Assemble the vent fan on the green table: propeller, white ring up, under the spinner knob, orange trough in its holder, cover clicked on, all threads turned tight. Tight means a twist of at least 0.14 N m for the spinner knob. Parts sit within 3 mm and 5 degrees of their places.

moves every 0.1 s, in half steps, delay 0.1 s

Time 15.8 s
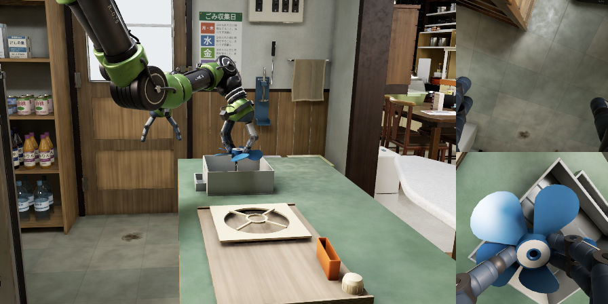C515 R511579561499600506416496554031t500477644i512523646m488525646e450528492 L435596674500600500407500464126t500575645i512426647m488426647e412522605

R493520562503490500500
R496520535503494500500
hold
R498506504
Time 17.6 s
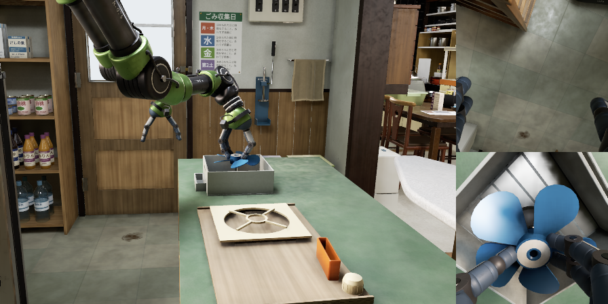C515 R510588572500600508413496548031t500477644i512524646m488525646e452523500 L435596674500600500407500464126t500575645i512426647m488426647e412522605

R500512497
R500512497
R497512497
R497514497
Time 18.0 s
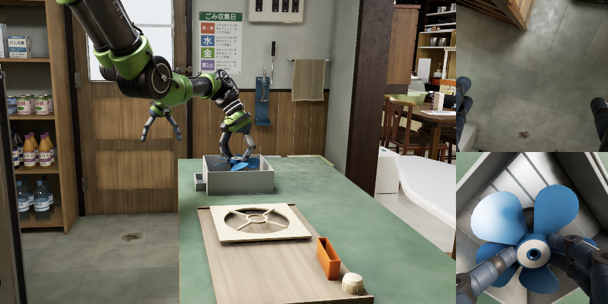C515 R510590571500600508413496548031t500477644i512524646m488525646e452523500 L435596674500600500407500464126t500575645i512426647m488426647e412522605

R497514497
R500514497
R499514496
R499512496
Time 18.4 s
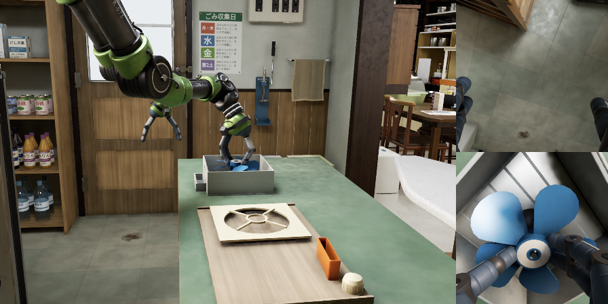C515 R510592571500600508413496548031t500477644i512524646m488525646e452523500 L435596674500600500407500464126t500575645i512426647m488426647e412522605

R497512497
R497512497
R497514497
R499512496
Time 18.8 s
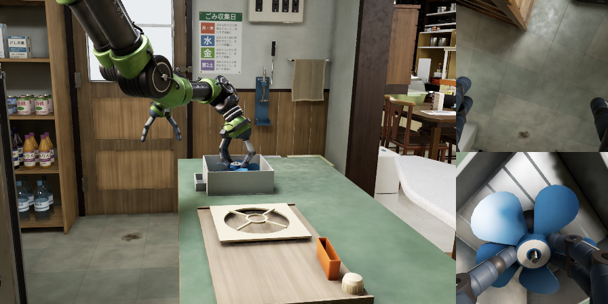C515 R510595571500600508413496548031t500477644i512524646m488525646e452523501 L435596674500600500407500464126t500575645i512426647m488426647e412522605

hold
hold
R497498497
hold
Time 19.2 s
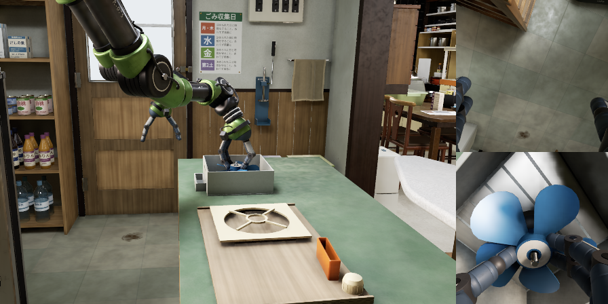C515 R510596571500600509413496548030t500477644i512523646m488525646e452522501 L435596674500600500407500464126t500575645i512426647m488426647e412522605

hold
hold
hold
hold
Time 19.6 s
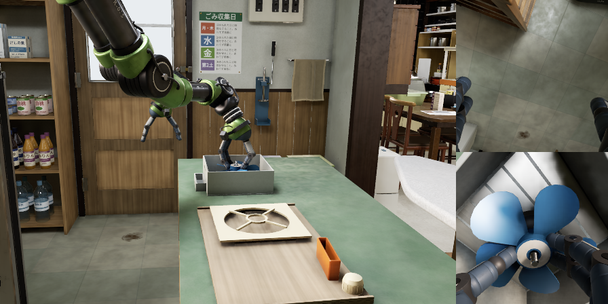C515 R510596571500600509413496548030t500477644i512523646m488525646e452522501 L435596674500600500407500464126t500575645i512426647m488426647e412522605

Rt500505499i500496499m500494499
Rt500501500i500499500m500499500
Rt500499500i500501500m500501500
Rt500498500i500503500m500503500
Rt500497500i500504500m500504500
Rt500494500i500507500m500506500
R500498497t500493500m500507500
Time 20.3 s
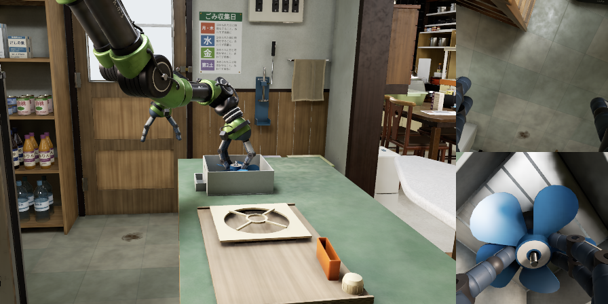C515 R510596571500600508413496548037t500474645i512527646m488528646e452522501 L435596674500600500407500464126t500575645i512426647m488426647e412522605

Ri500505500m500507500
Rt500497501i500504501m500506501
Ri500504501
R499490496m500503501
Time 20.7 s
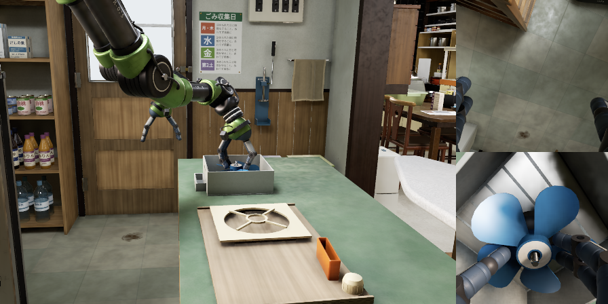C515 R510596571500600509413496548049t500467645i512532647m488534646e452522501 L435596674500600500407500464126t500575645i512426647m488426647e412522605

R499470493
R504444480500506500500m500501500
R512422456500516500500i500499500m500497500
R523420419500526500500m500496500
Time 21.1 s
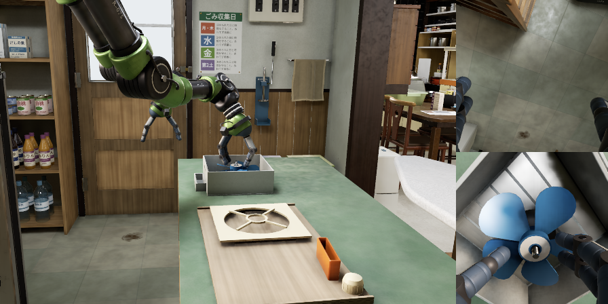C515 R510591570500600509413496549051t500467646i512534647m488536647e452523500 L435596674500600500407500464126t500575645i512426647m488426647e412522605

R533438382501540502500
R542464353501548502500
R546484336503554500500
R550496331503556500500
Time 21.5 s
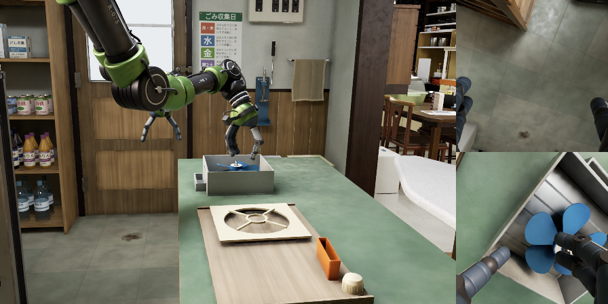C515 R516582553502600509425495566049t500467646i512533647m488532647e451529491 L435596674500600500407500464126t500575645i512426647m488426647e412522605

R548500329503558500500
R550502331503558503500
R548502329503558503500
R550502328503558503500
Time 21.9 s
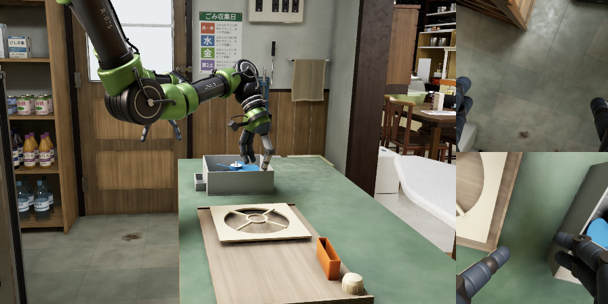C515 R525582524504599511452493587048t500467646i512533647m488532647e450535475 L435596674500600500407500464126t500575645i512426647m488426647e412522606

R550502328504558502500
R550502328504558502500
R550502331504558502500
R550500331504558502500
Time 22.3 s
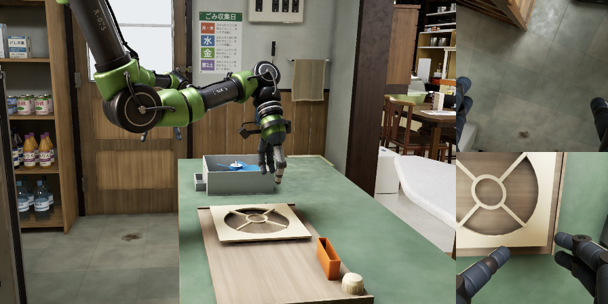C515 R532582501506599512477490597048t500467646i512533647m488532647e451536468 L435596674500600500407500464126t500575645i512426647m488426647e412522606

R550500331504556502500
R550502328504556502500
R550502328504556502500
R550502328505558503500
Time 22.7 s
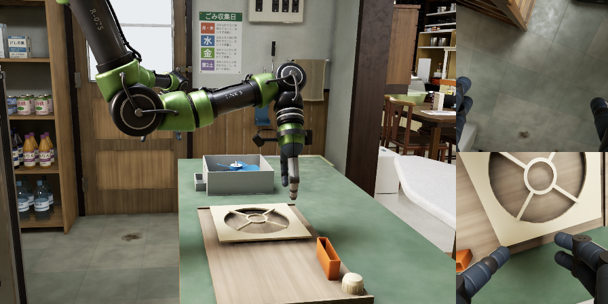C515 R540582475508599512507487599048t500467646i512533647m488532647e454536461 L435596674500600500407500464126t500575645i512426647m488426647e412521606

R550502331505558503500
R548502329505558503500
R550502331507558502500
R548502332507556502500
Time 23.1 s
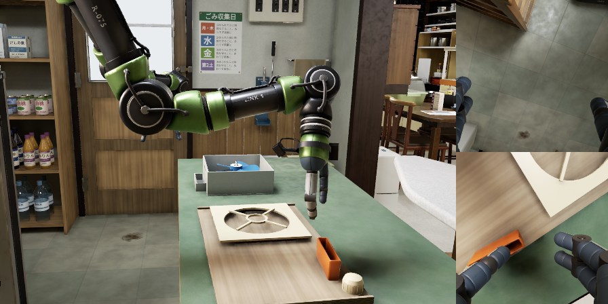C515 R549583446511599513541484590048t500467646i512533647m488532647e464533452 L435596674500600500407500464126t500575645i512426647m488426647e412521606

R546506339507554502500
R539516355505548503500
R531532383504538502500
R523546417504528502500
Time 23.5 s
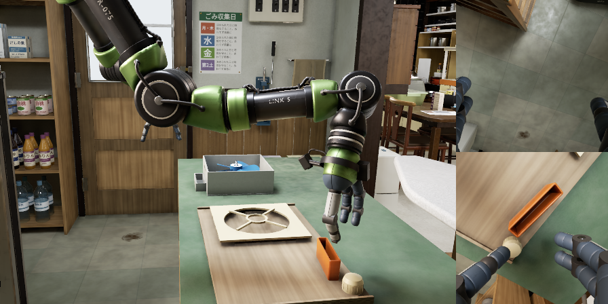C515 R555585425512598514562482577048t500467646i512533647m488532647e472528445 L435596674500600500407500464126t500575645i512426647m488426647e412522606

R512550450
R506542474
hold
R499512496499502498500
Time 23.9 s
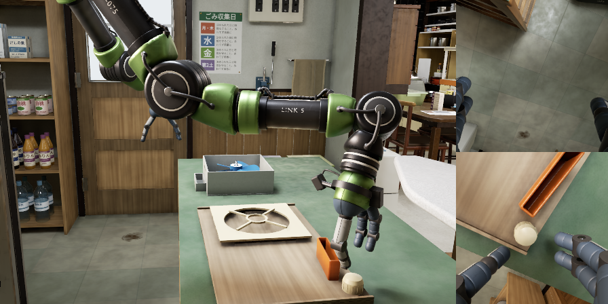C515 R558592417513598514569481570048t500467646i512533647m488532647e479523439 L435596674500600500407500464126t500575645i512426647m488426647e412522606

hold
hold
hold
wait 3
R498498501
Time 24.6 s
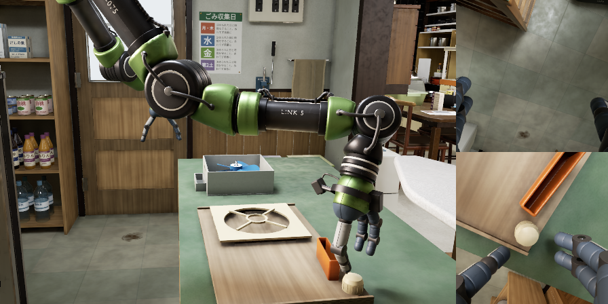C515 R558593417514598513569481570048t500467646i512533647m488532647e478524440 L435596674500600500407500464126t500575645i512426647m488426647e412522606

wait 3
R497502500500506500500
R497506500500514500500
R496516498500524500500
R496526498500530500500
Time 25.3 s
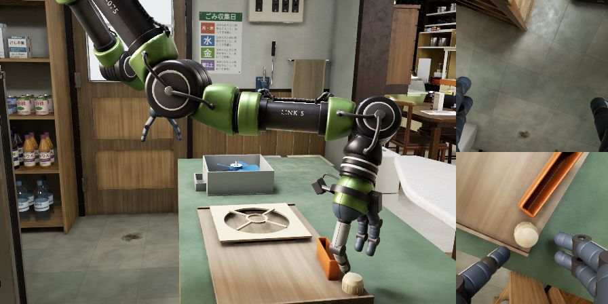C515 R558594417514598513571481567048t500467646i512533647m488532647e478524440 L435596674500600500407500464126t500575645i512426647m488426647e412522606

R496538498500526500500
R497546500
R497546500500508500500
R497542500
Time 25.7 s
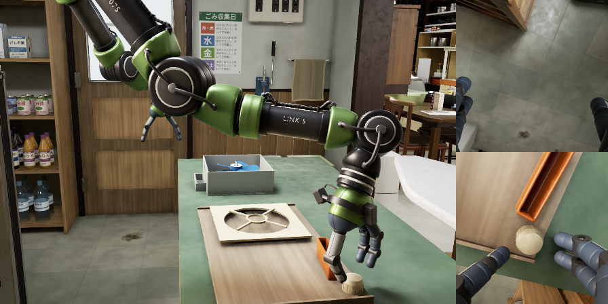C515 R557600417515598511579481558048t500467646i512533647m488532647e480522439 L435596674500600500407500464126t500575645i512426647m488426647e412522606

R497534500
R497526500
hold
hold
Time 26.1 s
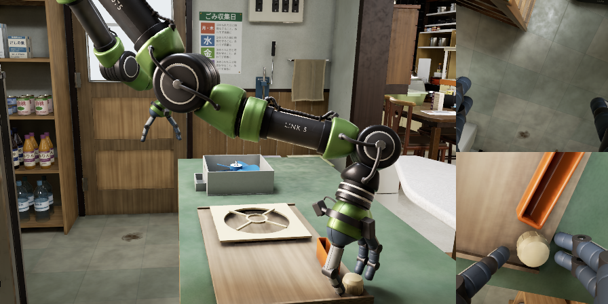C515 R557605417515598511580481557048t500467646i512533647m488532647e482521439 L435596674500600500407500464126t500575645i512426647m488426647e412522606

Ri500499499
hold
Rt500499500
hold
Rt500504500i500496500m500495499
Rt500512500i500488500m500488499
Rt500503500i500498500m500497500
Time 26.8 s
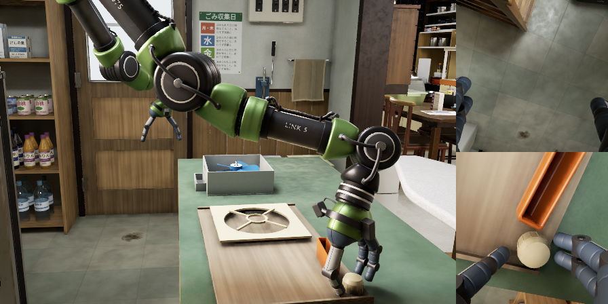C515 R557605417515598511580482557047t500467645i512531646m488532647e483520439 L435596674500600500407500464126t500575645i512426647m488426647e412521606

Rt500507498i500495499m500494499
Rt500511497i500491498m500491498
Rt500512497m500489498
Rt500508499i500493499m500493499
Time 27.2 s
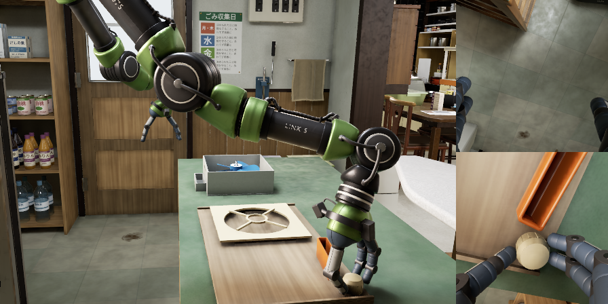C515 R557606417515598511580481557030t500477644i512524646m488524646e483520439 L435596674500600500407500464126t500575645i512426647m488426647e412522606

Rt500508498m500493498
R499496498i500493498
R497482500t500509497m500492498
R497462500
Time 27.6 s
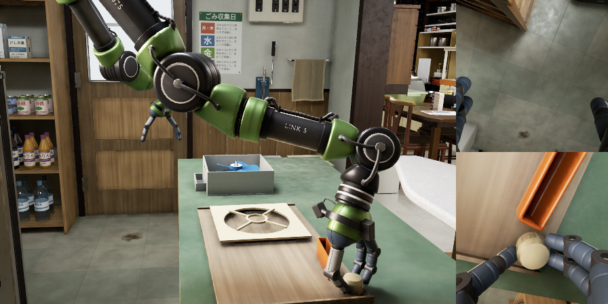C515 R557605417515598511580481557027t500478644i512522646m488522646e482520439 L435596674500600500407500464126t500575645i512426647m488426647e412522606

R495434504498496501500i500492498m500492498
R493410514497490500500m500491498
R486392541494476500500t500510497
R478386569492458499500
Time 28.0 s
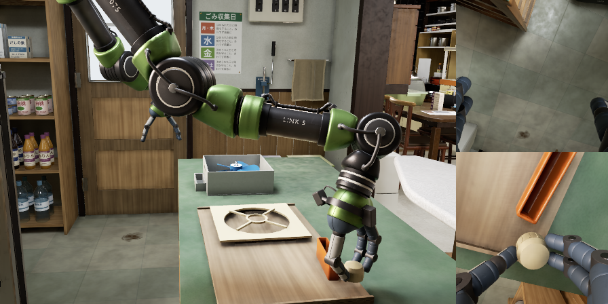C515 R557598418515598511579482559027t500478644i512522646m488522646e479523440 L435596674500600500407500464126t500575645i512426647m488426647e412522606

R467406602487440500500
R460434622486428502500
R454464634486420502500
R456482638486416502500
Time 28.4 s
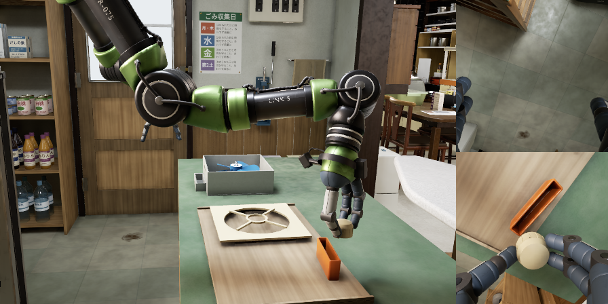C515 R554583430513599509561485578027t500478644i512522646m488522646e471529447 L435596674500600500407500464126t500575645i512426647m488426647e412522606

R456494638486414502500
R457498637486414502500
R456500638487414503500
R456500638487416503500
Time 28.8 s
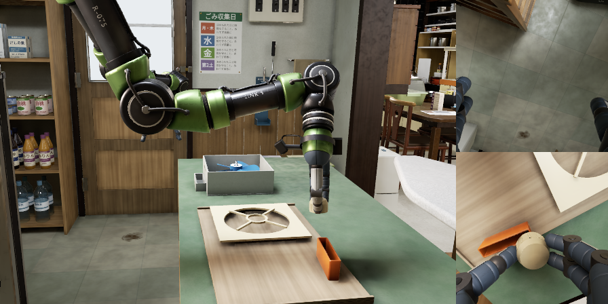C515 R546581454508600505515494599027t500478644i512522646m488522646e458535457 L435596674500600500407500464126t500575645i512426647m488426647e412522606

R456500638488416505500
R457500637491416505500
R456500636492414507500
R456500636492414507500
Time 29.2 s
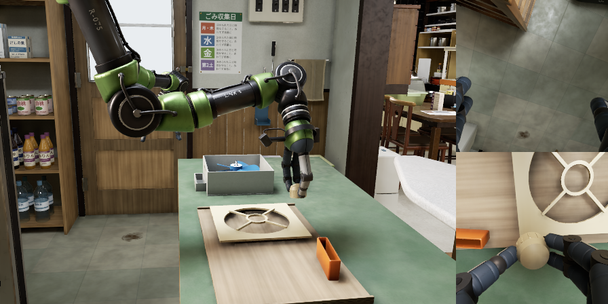C515 R540581473505600501476500597027t500478644i512522646m488522646e452537461 L435596674500600500407500464126t500575645i512426647m488426647e412522606

R456500636494414508500
R457500637494414508500
R457500637495414510500
R457500637495416510500
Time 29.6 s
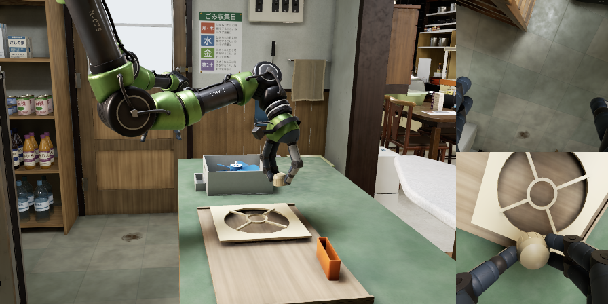C515 R534581495501600498435502576027t500478644i512522646m488522646e448537465 L435596674500600500407500464126t500575645i512426647m488426647e412521606

R457498637498416510500
R457498637499416511500
R457498637499414511500
R456500636500414513500
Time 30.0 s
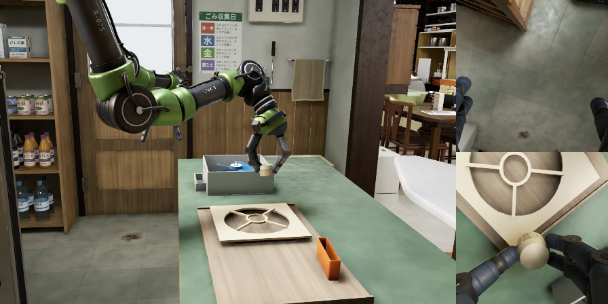C515 R527581516497600494408499540027t500478644i512522646m488522646e447537471 L435596674500600500407500464126t500575645i512426647m488426647e412522606

R457500637500416513500
R456500636502416514500
R457498637502416514500
R457498634503416516500
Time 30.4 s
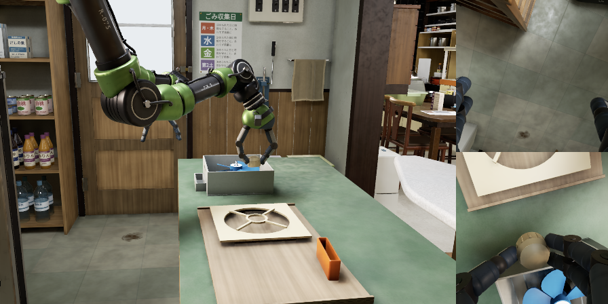C515 R521581538493599491400492495027t500478644i512522646m488522646e449534478 L435596674500600500407500464126t500575645i512426647m488426647e412522606

R459498630503420516500
R462500622505426515500
R465504607505434515500
R471508589505444512500
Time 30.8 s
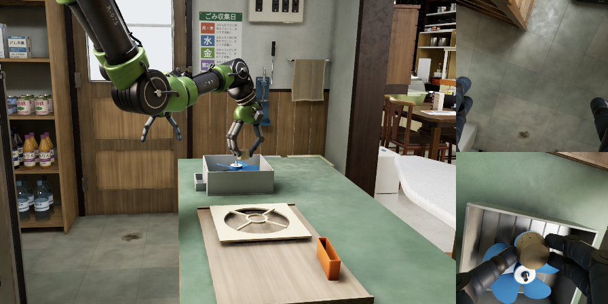C515 R514581559489599487413484453027t500478644i512522646m488522646e452529488 L435596674500600500407500464126t500575645i512426647m488426647e412522606

R478512566505458509500
R485516544505472506500
R491514523
hold
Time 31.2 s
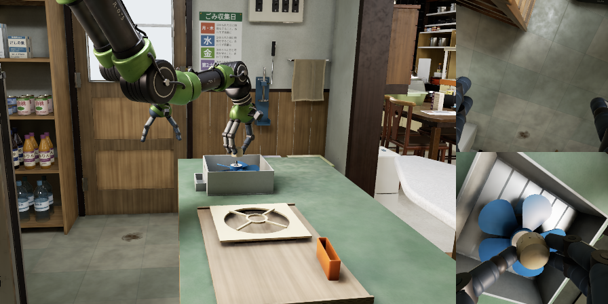C515 R510583571487598486429481432027t500478644i512522646m488522646e455525496 L435596674500600500407500464126t500575645i512426647m488426647e412522605

R497502503
hold
hold
hold
hold
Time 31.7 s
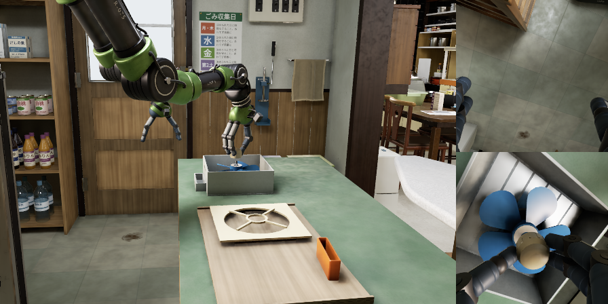C515 R510584573487598487431481430027t500478644i512522646m488522646e455524496 L435596674500600500407500464126t500575645i512426647m488426647e412522605

hold
R499498496500498500500
R500498494
hold
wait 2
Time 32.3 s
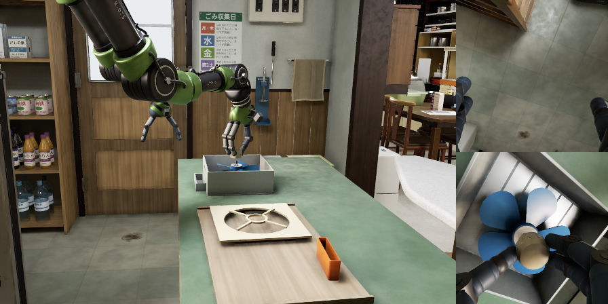C515 R510584572487598486432481430027t500478644i512522646m488522646e456524496 L435596674500600500407500464126t500575645i512426647m488426647e412522605

hold
R499502498500502500500
R500506500500504500500
R500510500
R502512499500504500500
R500514497
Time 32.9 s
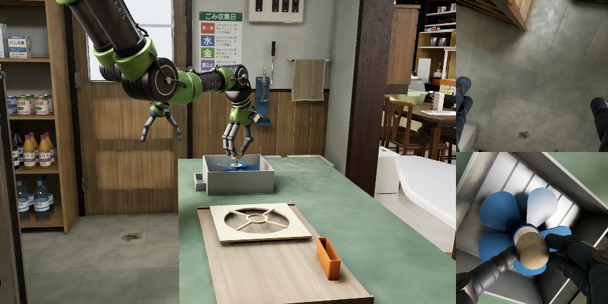C515 R510585573486598486431481431027t500478644i512522646m488522646e456524497 L435596674500600500407500464126t500575645i512426647m488426647e412522605

R500516497
R499514498
R499514498
R497514497
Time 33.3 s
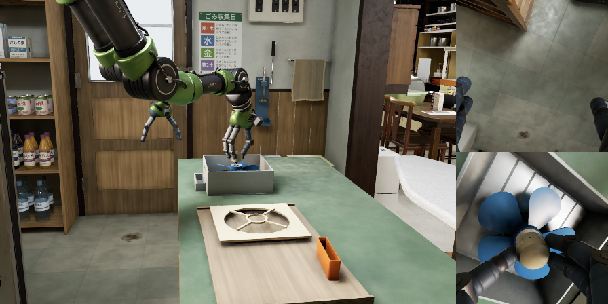C515 R510588573486598486430481431027t500478644i512522646m488522646e456523497 L435596674500600500407500464126t500575645i512426647m488426647e412522605

R497514497
hold
hold
hold
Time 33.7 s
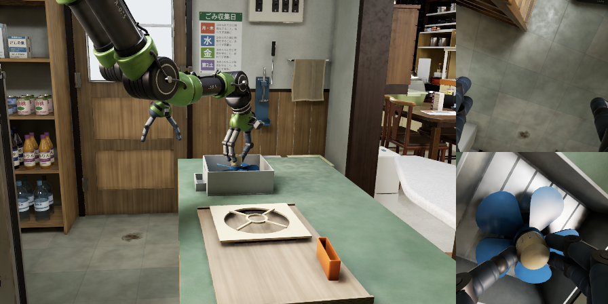C515 R510590573486598487430481431027t500478644i512522646m488522646e456523497 L435596674500600500407500464126t500575645i512426647m488426647e412522605

R499502496500510500500
R499502496500522500500
R500502494500548500500
R500502494500572500500
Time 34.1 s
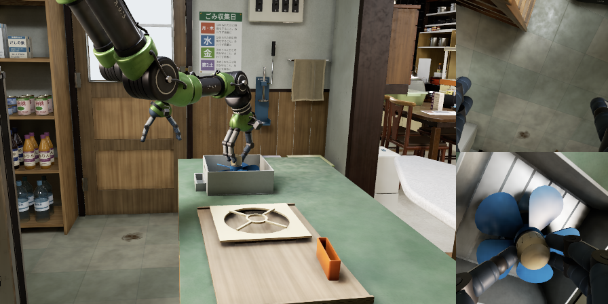C515 R510590573486598488426481436027t500479644i512522646m488522646e456523497 L435596674500600500407500464126t500575645i512426647m488426647e412522606

R499502493500604500500
R499502490500630500500
R499502490500648500500
R497502490500658500500
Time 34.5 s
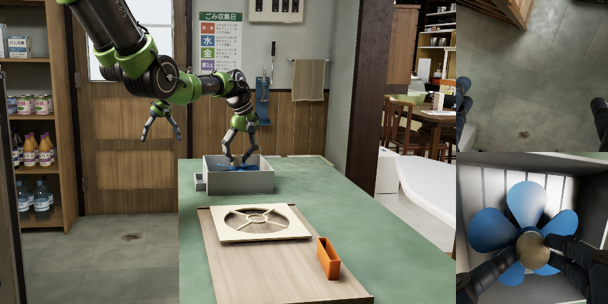C515 R510590572481598497404481482027t500478644i512522646m488522646e456522499 L435596674500600500407500464126t500575645i512426647m488426647e412522605

R497502490499660498500
R495502491497660500500
R495502491497660500500
R493502492498660501500
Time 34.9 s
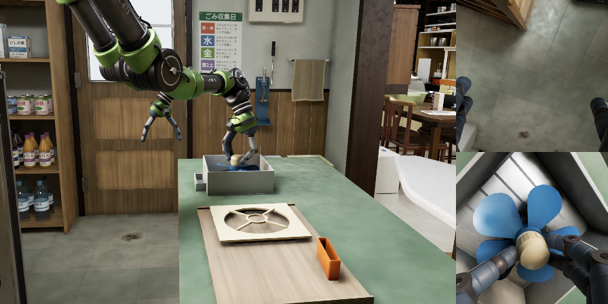C515 R510590572485598513422480560027t500478644i512522646m488522646e458519503 L435596674500600500407500464126t500575645i512426647m488426647e412522605

R492502494498662501500
R492502494498662501500
R492502497498660501500
R492502497498660501500
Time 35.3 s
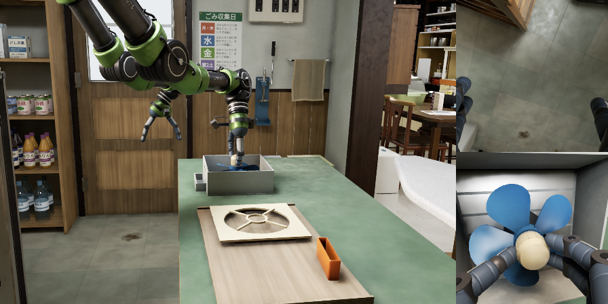C515 R510590572499598520494480598027t500478644i512522646m488522646e461514507 L435596674500600500407500464126t500575645i512426647m488426647e412522605

R492502499498660501500
R492502499500660503500
R493502501500660503500
R494502502501660502500
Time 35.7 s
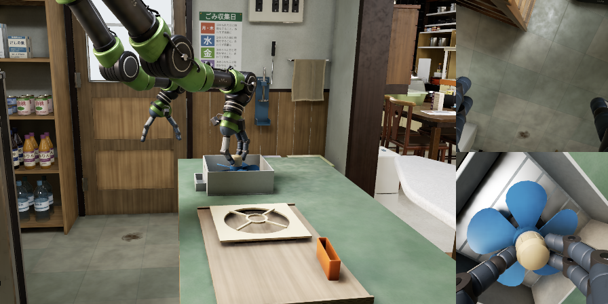C515 R509590572515598514569480570027t500478644i512522646m488522646e464511508 L435596674500600500407500464126t500575645i512426647m488426647e412522606

R497502503501660502500
R497502503501662502500
R498502504503662503500
R500502503504662502500
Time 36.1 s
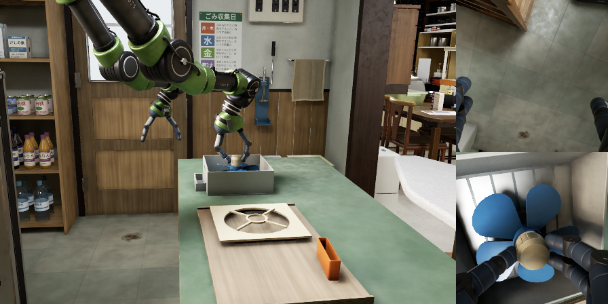C515 R509590572520598498598480495027t500478644i512522646m488522646e464514505 L435596674500600500407500464126t500575645i512426647m488426647e412522606

R501502502503660500500
R501502502503660500500
R503502500503660500500
R504500499503660500500
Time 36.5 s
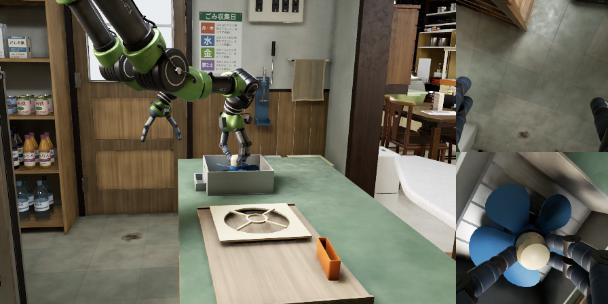C515 R509590573512598484561480423027t500478644i512522646m488522646e462519500 L435596674500600500407500464126t500575645i512426647m488426647e412522606

R504502499503660500500
R504502499502656499500
R503502497502626499500
R503500497503588497500
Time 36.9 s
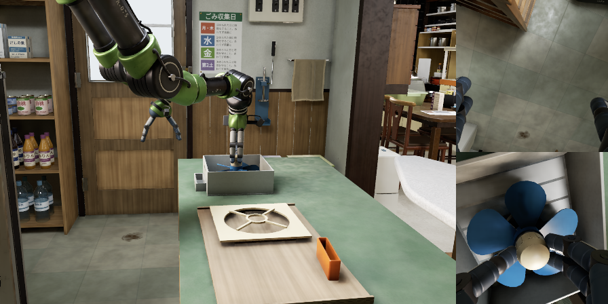C515 R510590573496598480484480403027t500478644i512522646m488522646e458522497 L435596674500600500407500464126t500575645i512426647m488426647e412522605

R500500497502550499500
hold
hold
hold
